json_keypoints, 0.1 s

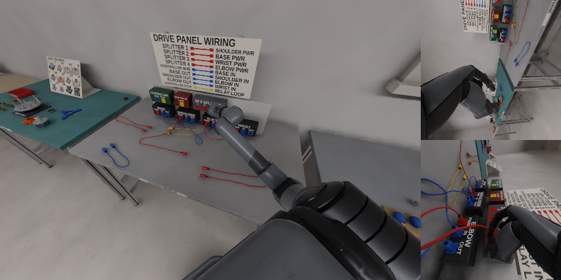R 676 -417 151, 54 -55 -64, 82 52 24, 1, tips 17 33 108, 25 57 109, 6 45 63, -14 43 56. L 517 391 286, 66 41 -64, -64 75 -18, 15, tips 17 -24 123, 25 -69 125, 6 -44 75, -13 -40 66. Base. Head -31 44. Camera 120 -43 598, 62 -37 -70, -51 -86 0
{"right": {"points": [611.6, -351.3, 228.5, 667.1, -422.7, 148.9, 684.5, -411.7, 154.0], "thumb": [16.9, 33.3, 107.6], "index": [24.9, 57.2, 109.1], "middle": [5.6, 45.0, 62.7], "ring": [-13.5, 42.5, 56.3]}, "left": {"points": [438.1, 342.0, 362.1, 505.6, 403.9, 282.6, 528.1, 377.7, 289.1], "thumb": [17.1, -24.5, 123.2], "index": [25.5, -68.6, 124.9], "middle": [5.6, -43.7, 74.9], "ring": [-13.1, -40.4, 66.2]}, "base": [0.0, 0.0, 0.000], "head": [-0.540, 0.769]}

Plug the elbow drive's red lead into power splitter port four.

{"right": {"points": [616.9, -357.2, 229.7, 671.4, -427.1, 148.2, 687.9, -416.9, 152.9], "thumb": [18.6, 39.6, 105.4], "index": [23.9, 50.2, 105.1], "middle": [5.6, 45.0, 63.1], "ring": [-13.3, 41.8, 56.9]}, "left": {"points": [438.2, 342.4, 361.9, 505.5, 404.4, 282.3, 528.3, 378.0, 288.9], "thumb": [17.1, -24.3, 123.2], "index": [25.1, -68.6, 124.9], "middle": [5.6, -43.3, 74.3], "ring": [-13.2, -40.7, 66.6]}}
